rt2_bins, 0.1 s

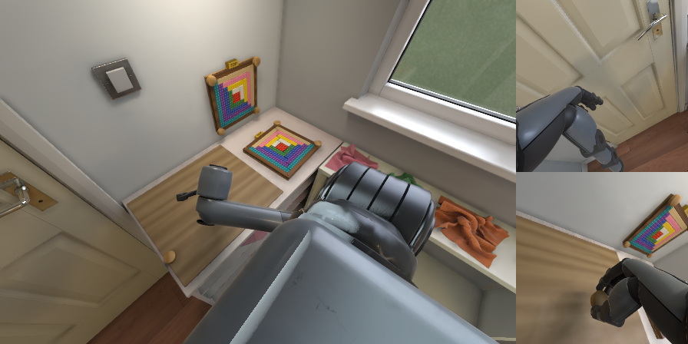R 435 -247 86, -1 0 -100, 80 -60 -1, 27, tips 17 24 123, 25 67 124, 6 69 124, -14 42 57. L 495 471 236, 0 0 -100, -100 0 0, 96, tips 17 13 122, 29 -106 123, 6 -107 125, -18 -107 121. Base. Head -50 51. Camera 99 -59 639, 40 -49 -78, -77 -64 0

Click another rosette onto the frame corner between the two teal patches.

0 121 109 128 128 128 127 221 128 128 128 128 128 128 128 128 128 128 128 128 128 128 128 128 128 128 0 128 128 128 128 128 128 128 128 128 128 128 128 128 128 128 128 128
